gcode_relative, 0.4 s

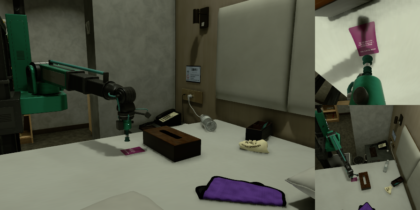R 300 -650 674, 0 0 -100, 0 -100 0, 0. Camera -47 -1568 1007, 47 87 -18, 88 -48 -1

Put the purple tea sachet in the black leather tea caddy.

G91 G1 X0.1 Y0.2 Z-37.1
